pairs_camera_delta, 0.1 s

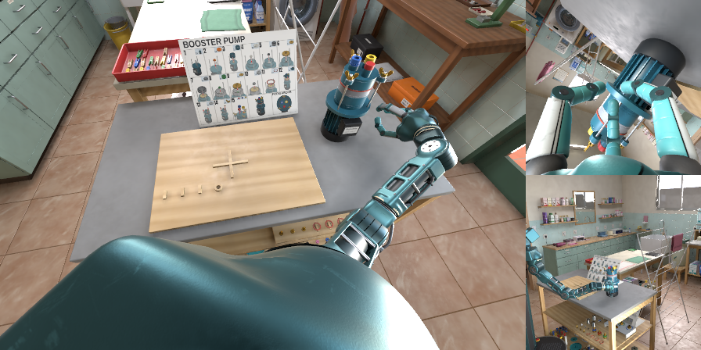R 399 -205 667, -37 -56 74, -90 42 -13, 27, tips 0 -22 151, 19 11 151, -18 11 151. Base. Head 34 57. Camera 590, 0 -54 -84

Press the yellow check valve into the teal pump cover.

position x=-21 y=+31 z=-9 rotation rx=-1.0 ry=+5.9 rz=-2.0 grip=+9 thumb thumb_x=+0 thumb_y=-2 thumb_z=+1 index index_x=+4 index_y=+3 index_z=+2 middle middle_x=-4 middle_y=+3 middle_z=+2 | base forward=+0 left=+0 turn_left=+0.0
